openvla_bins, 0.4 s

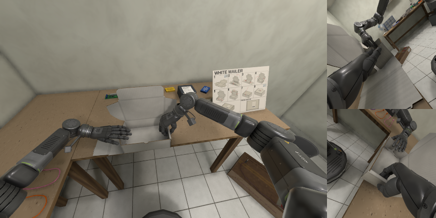R 27 130 633, 7 74 67, -99 14 -5, 4, tips 15 38 122, 23 57 124, 7 57 123, -10 44 56, -22 42 51. L -256 186 642, 46 62 63, -89 36 30, 29, tips 55 -104 74, 27 -142 98, 4 -153 102, -18 -145 97, -39 -122 85. Base. Head -10 38. Camera 1350, 1 -74 -67

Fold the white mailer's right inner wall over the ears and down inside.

128 128 128 128 128 128 0 128 128 128 128 128 128 128 128 128 128 128 128 128 128 128 128 128 128 128 128 128 73 128 128 128 127 128 127 128 128 128 128 128 128 127 127 127 128 128 128 128 128
